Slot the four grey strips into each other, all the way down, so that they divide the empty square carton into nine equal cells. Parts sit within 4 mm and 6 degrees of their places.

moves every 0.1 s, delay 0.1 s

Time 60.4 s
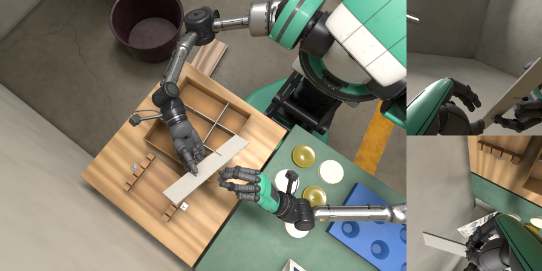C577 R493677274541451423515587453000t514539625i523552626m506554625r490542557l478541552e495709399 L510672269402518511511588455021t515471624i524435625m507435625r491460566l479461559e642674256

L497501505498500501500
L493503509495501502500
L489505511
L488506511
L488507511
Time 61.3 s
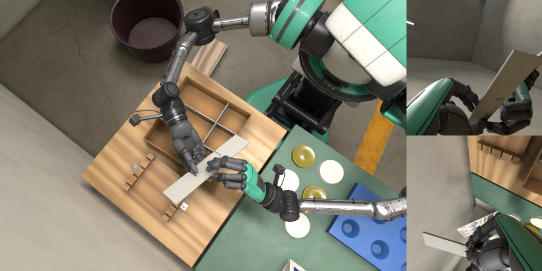C577 R493677274541451423515587453000t514539625i523552626m506554625r490542557l478541552e495709399 L503675276402517511509586451021t515471624i524435625m507435625r491460566l479461559e634677257

Lt500498500i500503500m500503500
Lt500496500i500505500m500505500
Li500505500m500505500
Rt502508497i500496498 Lt500496500i500505500m500506500
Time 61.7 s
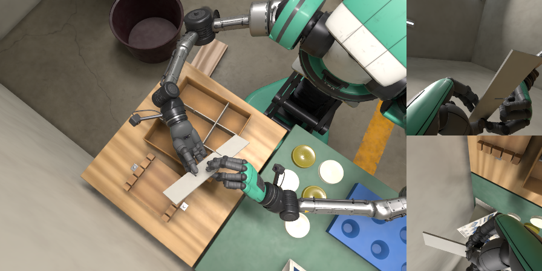C577 R493677274541451423515587453000t514539625i523552626m506554625r490542557l478541552e495709399 L503676276402517511509586451017t515470624i524438625m507437626r491460566l479461559e634677257

Lt499497500i500505500m500506500
Lt499497500i500505500m500506500
Lt500496500i500506500m500506500
Li500506500m500503500
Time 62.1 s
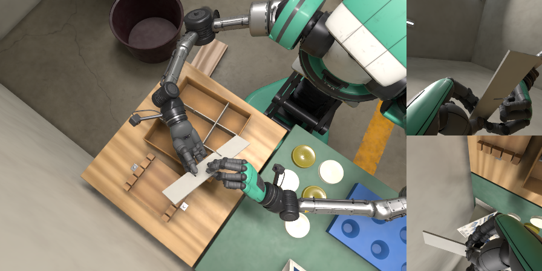C577 R493677274541451423515587453000t515539624i524552625m506554626r490542557l478541552e495709399 L503676276402517511509586451005t515465624i524445626m507445626r491460566l479461559e634677257

Lt500496500m500500499
Lt500499500i500502499m500502499
Lt500496499i499503499m499505498l500500499
Lt501494498m499507498r500500497l500500497
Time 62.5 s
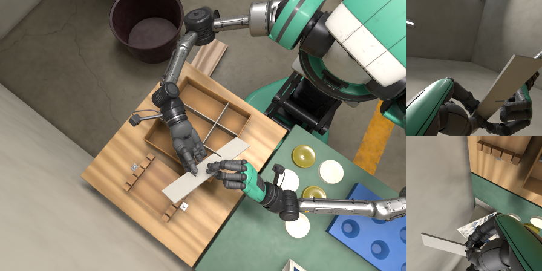C577 R493677274541451423515587453000t515539624i524552625m506555626r490542557l478541552e495709399 L503676276402517511509586451001t515463625i524448626m507446626r491460566l479461559e634677257

Lt501493498i499503499m499505498l501500497
Lt501492497i499504498m500505498r500500497
Lr500500497l501499498
Lt501493498l500500498
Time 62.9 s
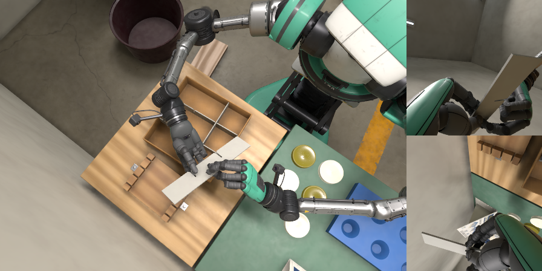C577 R493677274541451423515587453000t515539624i524552625m506555626r490542557l478541552e495709399 L503675276402517511509586451000t515462624i524449626m506448626r491460562l479461556e634677257

Lr500500497l500500498
Rt501506498i499497499m500496498 Lr499499498l500500498
Rt500502500i500499500m500499500
Rt500499500i500501500m500501500
Rt500499500i500501500m500501500 Lr500499499l500499499
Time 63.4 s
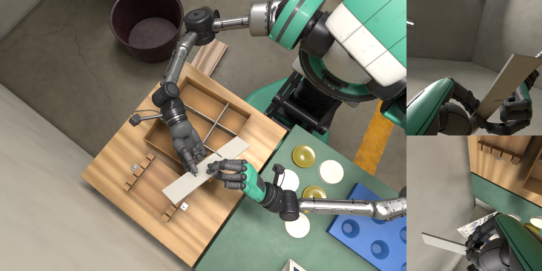C577 R493677274541451423515587453000t515538624i524552625m506555626r490542557l478541552e495709399 L503676276402517511509586451000t515463624i524449625m507448626r490460559l479460553e634677257

Rt500498500i500502500m500502500
Rt500498500i500503500m500502500
Rt500494500i500507500m500506500r500499501l500499501 Lr500499499l500499499
Rt500492500i500510500m500508499r500500503l501498503
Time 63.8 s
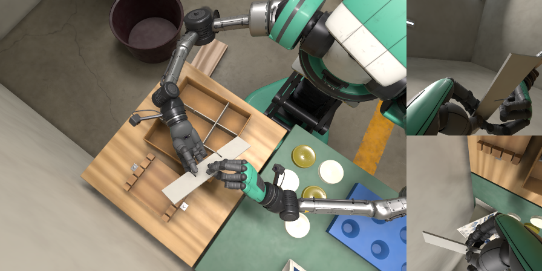C577 R493677274541451423515587453005t515536624i524555625m506558626r490542557l478541552e495709399 L503676276402517511509586451000t515463624i524449625m507448626r490459558l478459553e634677257

Rr500500504l501497503
Rr500499503l501499505
Rm500501500r500500502
Rr500500502
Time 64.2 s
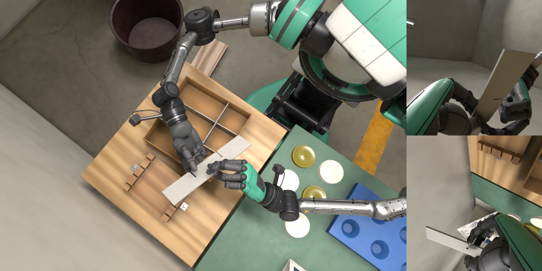C577 R493677274541451423515587453020t514529624i524564625m506565625r490541561l479539556e495709399 L503676276402517511510586451000t515463624i524449625m507448626r490458558l478459552e634677257

R498501502r500500502l500500502 L501498500499500500500
R490506508r500500502l500500502 L508494495498499498500
R481511516r500500502 L513489492496498496500
R475514522 L508490497493498492500
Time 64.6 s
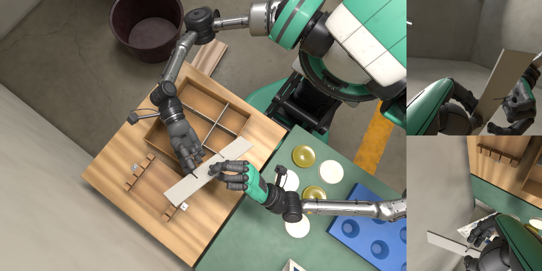C577 R490679276541451423515587453021t515529624i524564625m506565625r490541564l479539559e495710400 L505674274402519510512585449000t515463624i524449625m507448626r490458558l478459552e636676257

R472512525r500499501 L498494506490497488500e503469507
R470507531r500499501 L491497511488497486500e497464512
R470502536 L489498513488496486500e494466514
R470495540 L490498513488496487500e491464518
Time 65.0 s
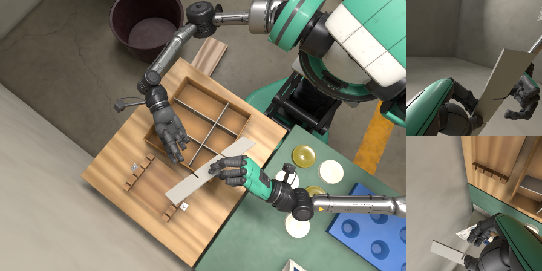C577 R478683288541451423515587453021t515529624i524564625m506565625r490541565l479539559e496710407 L504673276407536502527573438000t515463624i524449625m507448626r490458558l478459552e638665259

R471495540 L490502514488496486500e488464522
R470492541 L488501516489495486500
R470493541 L486505520490494486500
R471493541 L484512527492492487500
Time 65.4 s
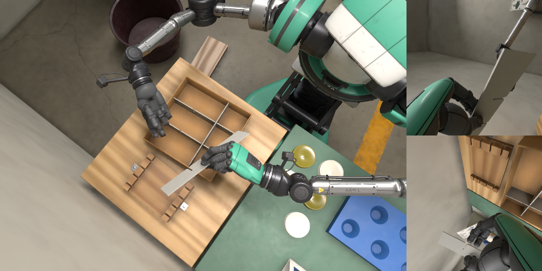C577 R464681307541451423515587453021t515529624i524564625m506565625r490541566l479539559e497705417 L499675282417554486547553429000t515463624i524449625m507448626r490458558l478459552e632647271

R471493540e501501502 L481519533494489489500
R472494539e500505497 L480528537497488491500
R473495536e499501496 L480532538500487493500e471543486
R478496529e498496497 L481532538501487494500e467548490
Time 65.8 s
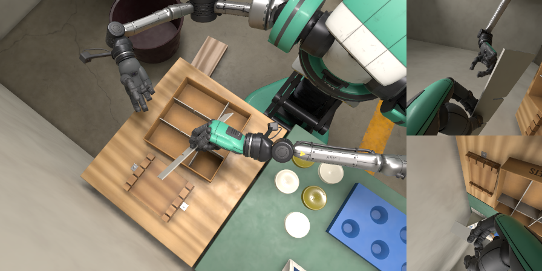C577 R453679322541451423515587453021t515529624i524564625m506565625r490541566l479539559e498705418 L493685294428563471563542435000t515463624i524449625m507448626r490458558l478459552e624647274

R484496522e497496496 L482529538501487494500e463532507
R491497513e498497497 L483527539499488491500e462512523
Re499499498 L485527539498490488500t500492497i499503499e462509530
L487525535497493485500e463513530
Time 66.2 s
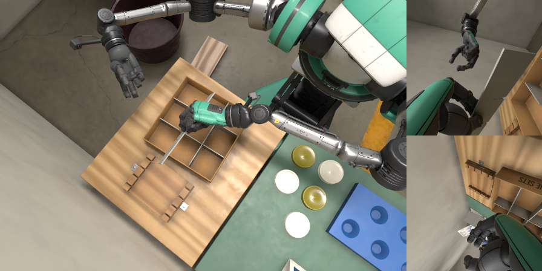C577 R447677330541451423515587453021t515529624i524564625m506565625r490541566l479539559e497704417 L486697310442571459578533447000t515463624i524449625m507448626r490458558l478459552e609660276

L490524529497495483500e467518527
L493529524497496484500e471524525
L495533520497497487500e476530520
R501499500 L498534513498498492500e484531511
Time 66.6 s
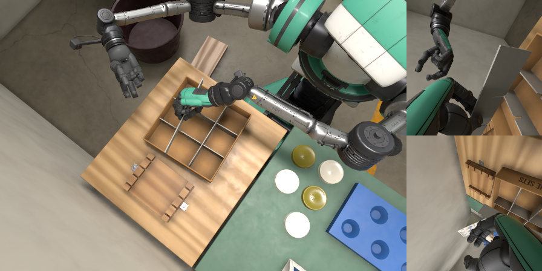C577 R447677330541451423515587453021t515529624i524564625m506565625r490541566l479539559e497704416 L483710322463580452587512453000t515462624i524448626m507448626r490458558l478459552e595667288

L499528505e493525502
L500515500e498515498
hold
hold
